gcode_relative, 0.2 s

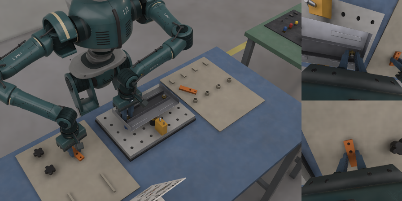R 352 -367 871, 0 0 -100, 16 -99 0, 24. L 383 -125 956, -2 -2 -100, -1 -100 2, 19. Base. Camera 1122 -622 1971, -53 45 -72, 62 78 3

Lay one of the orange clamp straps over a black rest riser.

T1 G91 G1 X0.0 Y0.0 Z0.0 A0.0 B0.0 C0.0 S0.0
T2 G91 G1 X-0.5 Y0.1 Z1.1 A0.0 B0.0 C0.0 S0.2
